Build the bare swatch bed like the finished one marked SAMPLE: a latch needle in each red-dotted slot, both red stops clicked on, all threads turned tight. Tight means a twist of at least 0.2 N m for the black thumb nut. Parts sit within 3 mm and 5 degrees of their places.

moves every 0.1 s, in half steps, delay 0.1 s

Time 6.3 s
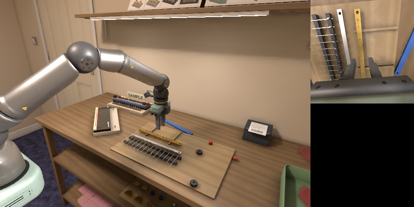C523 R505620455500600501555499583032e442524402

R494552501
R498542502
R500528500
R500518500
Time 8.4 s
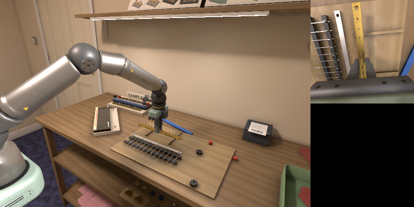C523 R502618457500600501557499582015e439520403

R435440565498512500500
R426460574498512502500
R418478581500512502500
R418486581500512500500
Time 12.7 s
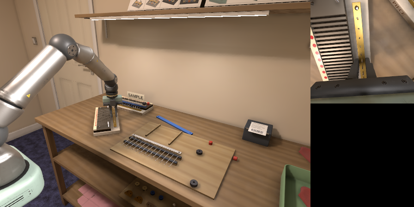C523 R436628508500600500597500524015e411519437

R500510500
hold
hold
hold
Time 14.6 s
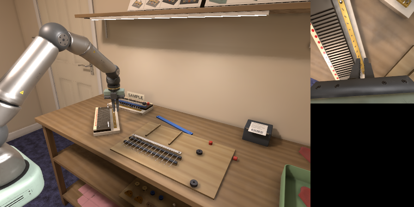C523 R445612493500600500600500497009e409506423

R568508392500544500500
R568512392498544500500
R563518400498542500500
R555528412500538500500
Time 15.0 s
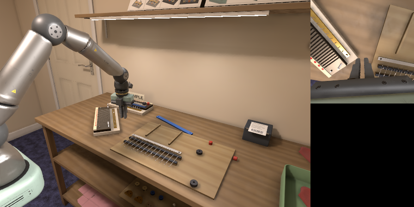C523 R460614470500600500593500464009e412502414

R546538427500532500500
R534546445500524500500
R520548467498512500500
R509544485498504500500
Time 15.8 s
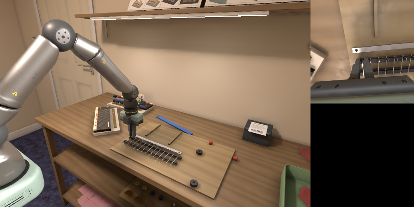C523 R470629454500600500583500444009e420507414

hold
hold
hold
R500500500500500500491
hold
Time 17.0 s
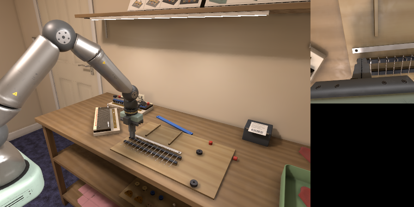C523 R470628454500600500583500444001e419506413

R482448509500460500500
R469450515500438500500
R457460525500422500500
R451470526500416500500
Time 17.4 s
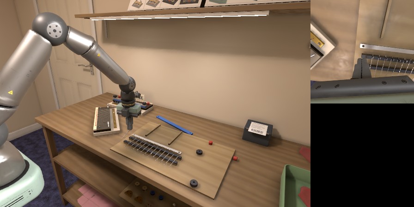C523 R465617457500600500598500478001e414500408

R446476527500414502500
R444482528500416502500
R444486528500416500500
R442490530500416500500
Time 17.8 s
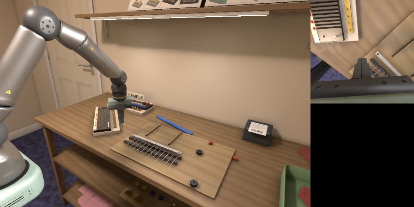C523 R453612463500600500591500542001e411497405

R444492530500416500500
R444494530500416500500
R442494530500416500500
R442496530500416502500
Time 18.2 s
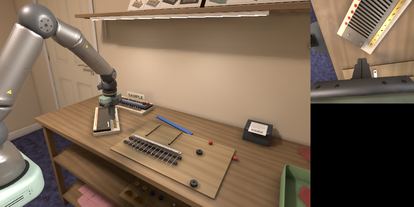C523 R440611470500600500547500588001e410496405

R442498528500416502500
R448502527500422500500
R453506524502432500500
R469512517502460500500
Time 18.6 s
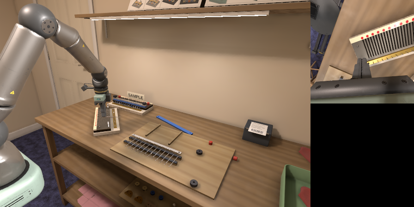C523 R428611476500600500488500599001e410497406

R484512509500486500500
R493508503
hold
hold
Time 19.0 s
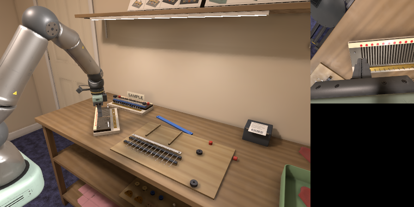C523 R425613477500600500476500597001e411498408

R500500500
R500502500
R500518500
R500536498
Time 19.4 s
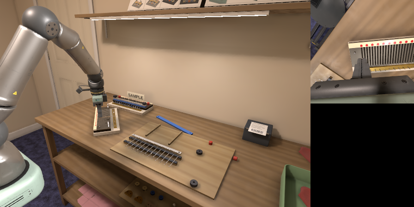C523 R425614477500600500476500597001e411499408

R500548500
R498550500
R500540500
R500524500
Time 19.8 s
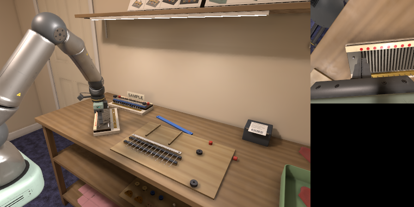C523 R425624477500600500476500597001e415503413

hold
R500502500
hold
hold
R500500500500500500510
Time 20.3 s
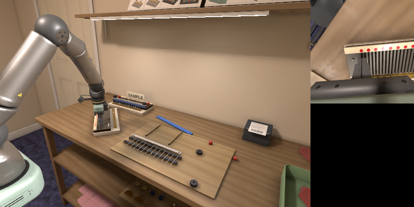C523 R425625477500600500476500597001e415503413

hold
hold
hold
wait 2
R500486500
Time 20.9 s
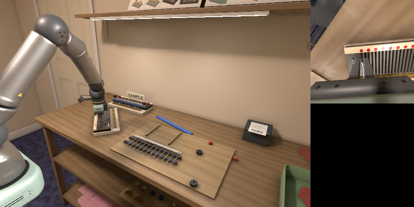C523 R425625477500600500476500597010e415503413

R502472498500504500500
R514456492500522500500
R526446489500544500500
R540452479500566500500
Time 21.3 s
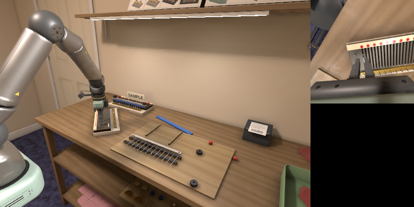C523 R428616476500600500493500600010e411499409

R552468473500580500500
R561482468500584500500
R565492467500586500500
R565500465500586500500
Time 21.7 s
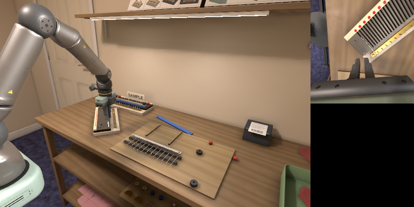C523 R440612469500600500554500584010e409496405

R565504465500586500500
R565506467500584500500
R565508467500584500500
R563512467500586500500
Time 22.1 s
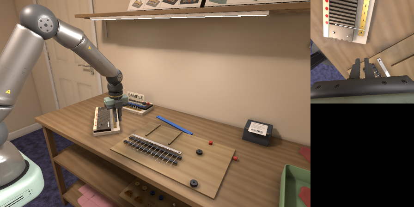C523 R455613462500600500594500534010e411498406

R563514469500586500500
R563520469498586500500
R561524468498584500500
R552534473500574500500
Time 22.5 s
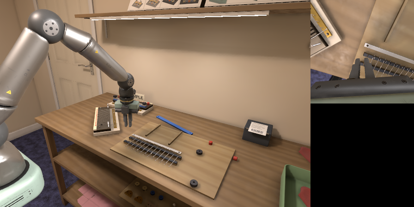C523 R468617455500600500595500470010e416501409

R543544477500560500500
R527548487500534500500
R511542494
R503530496
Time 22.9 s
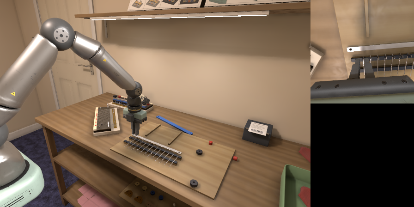C523 R475627452499600500583501444010e421507412

R500520498500500498500
R500510500
hold
hold
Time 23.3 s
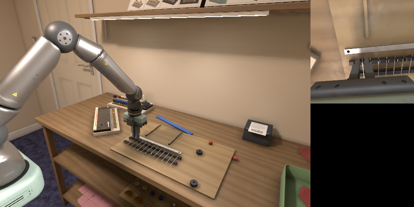C523 R475629452500600500583500444010e422508413

hold
R500500500500500500489
hold
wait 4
R500488500
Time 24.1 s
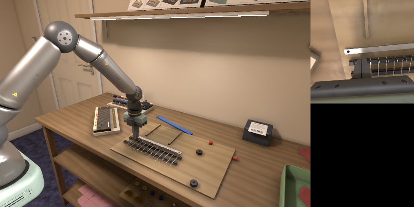C523 R475629452500600500583500444001e422508413

R498472500500496500500
R489454506500478500500
R477444514500456500500
R461448523500436500500
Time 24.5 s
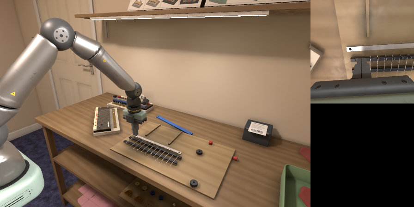C523 R473622452500600500589500454001e418503409

R450458530500422500500
R441470534500416500500
R438478538500414500500
R436484539498414500500
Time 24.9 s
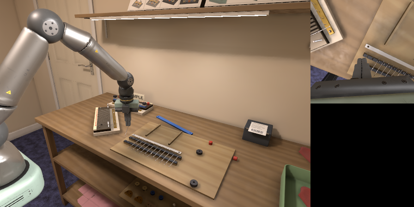C523 R462614459500600501599500512001e413499406

R434488539498414500500
R434490539500416502500
R436492539500416502500
R436494539500414500500
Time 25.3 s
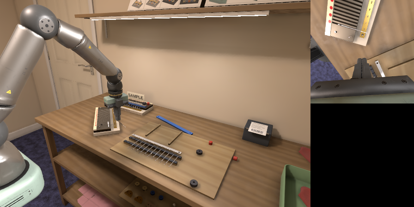C523 R447611467500600500572500570001e410497406

R434494539502414500500
R434496539502416502500
R436498537500418502500
R443502534500426500500
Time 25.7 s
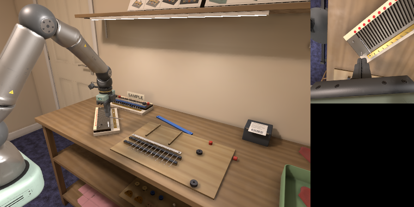C523 R433610476500600500514500599001e410497407

R452506528500438500500e511510508
R468510519500464500500
R484512511500488500500
hold
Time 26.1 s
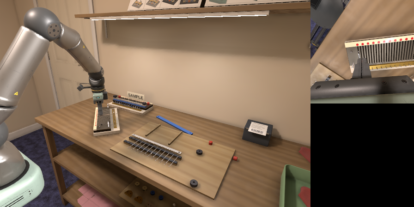C523 R424611481500600500477500597001e411499410

hold
R500500498502500500500
R500500500
R500500500500500500500
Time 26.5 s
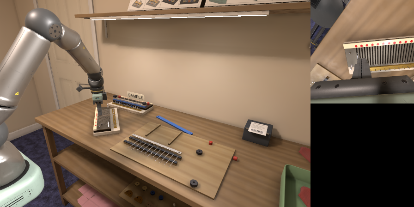C523 R423612481500600500476500597001e411499409

R500504500
R500518500
R500536500500498500500
R500550502
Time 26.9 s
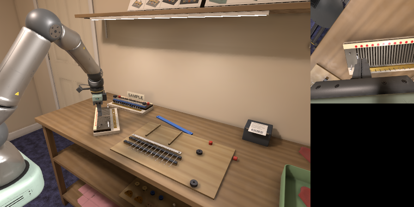C523 R423615481500600500476500597001e413501411

R500552500
R500540500
R500522500
R500508500
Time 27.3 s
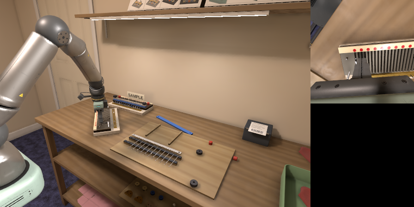C523 R423624482500600500475500597001e415505415

R500502500
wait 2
R500500500
R500500500500500500510
hold
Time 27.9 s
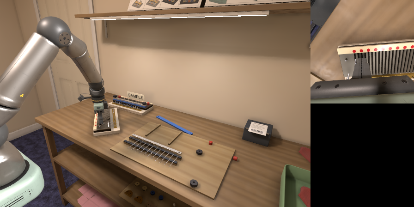C523 R423625482500600500475500597001e415505415

hold
hold
hold
hold
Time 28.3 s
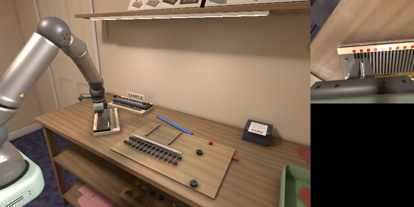C523 R423625482500600500475500597010e415505415

R500488500
R502472498500504500500
R514454490500522500500
R530444483500546500500
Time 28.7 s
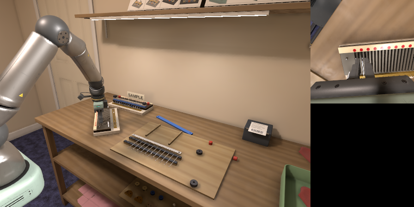C523 R424621481500600500479500598010e413502412

R548452472500566500500
R562468462500580502500
R571484458500586502500
R571494456498586500500
